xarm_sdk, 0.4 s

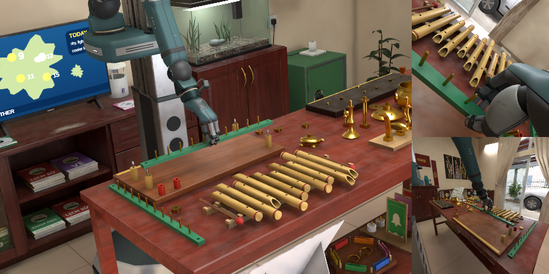R -14 601 891, -4 -3 -100, -4 100 -2, 17, tips 15 30 124, 24 62 125, 6 62 125. Base. Camera 758 2110 1551, -42 -83 -36, -87 48 -10
arm.set_servo_cartesian([-14.1, 600.6, 891.2, -178.6, -2.2, -177.6])
arm.set_gripper_position(147)
arm.move_thumb(15.2, 30.1, 124.0)
arm.move_index(23.7, 61.6, 125.4)
arm.move_middle(6.2, 61.7, 125.2)
base.move(0.0, 0.0, 0.0)

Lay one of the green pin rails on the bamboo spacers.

arm.set_servo_cartesian([-15.0, 599.2, 882.0, -178.6, -2.2, -177.5])
arm.set_gripper_position(12)
arm.move_thumb(16.9, 50.9, 117.0)
arm.move_index(21.7, 50.9, 121.4)
arm.move_middle(5.7, 53.1, 121.6)
base.move(0.1, 0.0, 0.0)
